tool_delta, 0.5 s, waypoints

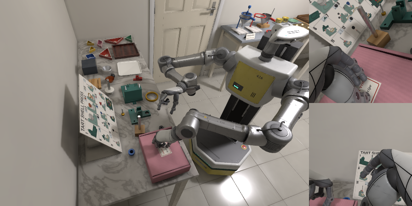R 80 684 601, -29 64 -71, -85 -52 -12, 46, tips 12 8 134, 16 93 135, 7 47 80, -11 43 71. L 69 799 456, 5 100 -1, 98 -5 -20, 22, tips 15 -32 135, 25 -70 135, 7 -69 135, -11 -43 71. Base. Camera 1680, 2 73 69, 100 -3 0

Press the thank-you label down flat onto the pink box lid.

R500500500500500500499t500501500i500500500m500500500r500500500 L467541432500500500530t497516499i500483500m500483500r500500500 B500500500
